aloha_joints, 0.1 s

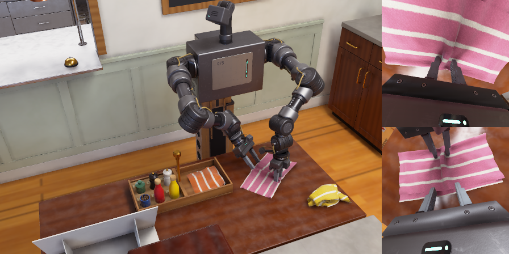R joints 87 12 -124 124 -39 -59 -35, 448 -19 37, 53 39 -76, 60 -80 1, 46. L joints 94 -1 -126 78 -55 12 25, 549 50 13, 0 0 -100, -56 83 0, 27. Torso joints 768. Base. Camera 1726 -731 1272, -78 25 -57, 33 94 -4
[1.645, -0.022, -2.207, 1.355, -0.956, 0.203, 0.437, 0.24, 1.511, 0.208, -2.158, 2.163, -0.677, -1.022, -0.613, 0.42, 0.768, 0.000, 0.000, 0.000]

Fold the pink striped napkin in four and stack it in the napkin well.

[1.639, -0.025, -2.210, 1.348, -0.953, 0.199, 0.435, 0.21, 1.511, 0.210, -2.157, 2.161, -0.674, -1.019, -0.617, 0.42, 0.767, 0.000, 0.000, 0.000]
